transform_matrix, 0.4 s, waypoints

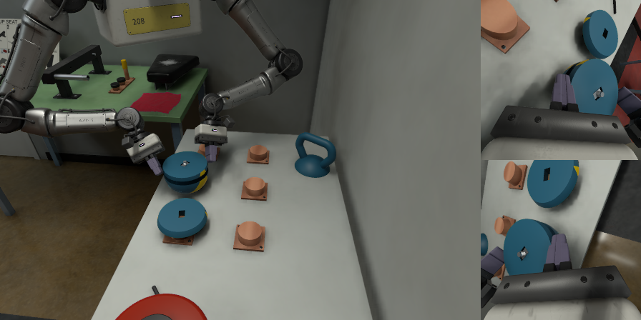R 328 -164 89, 72 10 -69, -20 -92 -34, 0. L 364 0 90, 61 -39 -69, -21 -92 34, 0. Base. Camera 1061 -359 653, -67 45 -59, 56 83 0
right matrix: 0.668 -0.198 0.718 0.328 -0.380 -0.920 0.099 -0.164 0.640 -0.339 -0.689 0.089; gripper: 0.000
left matrix: 0.767 -0.208 0.606 0.364 0.060 -0.918 -0.391 0.000 0.638 0.337 -0.692 0.090; gripper: 0.000
base: 0.000 0.000 0.000

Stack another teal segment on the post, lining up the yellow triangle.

right matrix: 0.667 -0.182 0.722 0.328 -0.393 -0.910 0.133 -0.159 0.633 -0.373 -0.678 0.079
left matrix: 0.771 -0.215 0.599 0.362 0.078 -0.902 -0.424 -0.005 0.632 0.373 -0.679 0.080
